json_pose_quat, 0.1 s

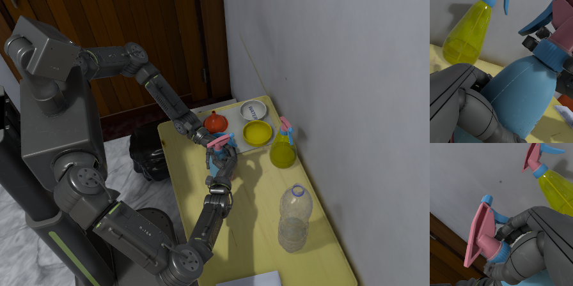R 453 -2 867, -20 98 -1, 98 20 3, 26, tips 13 18 104, 20 57 105, 4 57 105, -8 34 48, -18 34 43. L 454 -5 776, -12 -96 -26, -99 13 -1, 71, tips 13 4 104, 18 -82 106, 4 -78 106, -10 -80 102, -23 -78 91. Base. Camera 316 -849 2083, 9 58 -81, 96 -26 -8
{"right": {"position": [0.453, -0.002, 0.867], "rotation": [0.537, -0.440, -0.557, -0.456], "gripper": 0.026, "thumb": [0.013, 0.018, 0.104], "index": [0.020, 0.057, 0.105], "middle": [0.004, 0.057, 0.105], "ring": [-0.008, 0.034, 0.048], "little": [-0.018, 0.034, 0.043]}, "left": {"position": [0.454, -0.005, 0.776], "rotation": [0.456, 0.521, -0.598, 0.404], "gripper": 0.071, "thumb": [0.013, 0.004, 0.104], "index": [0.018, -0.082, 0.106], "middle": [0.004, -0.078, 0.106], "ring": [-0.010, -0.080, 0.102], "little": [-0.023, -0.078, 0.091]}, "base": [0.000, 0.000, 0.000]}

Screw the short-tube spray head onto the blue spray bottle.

{"right": {"position": [0.452, -0.001, 0.866], "rotation": [0.465, -0.518, -0.489, -0.525], "gripper": 0.011, "thumb": [0.015, 0.045, 0.096], "index": [0.018, 0.043, 0.101], "middle": [0.005, 0.045, 0.100], "little": [-0.018, 0.035, 0.043]}, "left": {"position": [0.453, -0.005, 0.776], "rotation": [0.427, 0.562, -0.560, 0.434], "gripper": 0.056, "thumb": [0.011, -0.025, 0.104], "index": [0.018, -0.070, 0.108], "middle": [0.004, -0.069, 0.105], "ring": [-0.010, -0.075, 0.103]}}
